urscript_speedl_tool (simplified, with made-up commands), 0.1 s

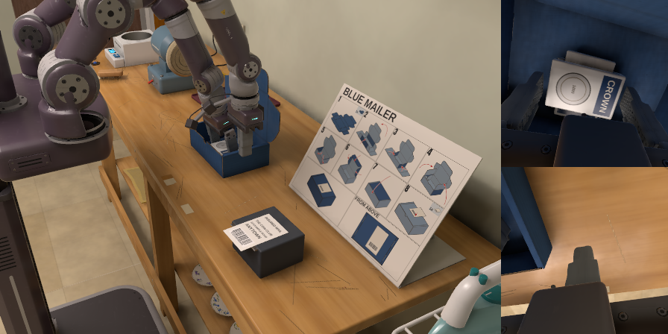R -11 609 1088, 1 100 0, 48 0 -87, 0. L -75 694 1263, 16 98 15, 55 4 -83, 94. Base. Camera 724, 0 52 86, 100 0 0

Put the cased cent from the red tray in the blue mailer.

right: speedl(in_tool([0.000, 0.000, 0.000, 0.00, 0.00, 0.00]), a=5)
right: rq_move(255)
left: speedl(in_tool([0.016, -0.008, -0.108, 0.00, 0.00, 0.00]), a=5)
left: rq_move(0)
set_base([0.000, 0.000, 0.00])
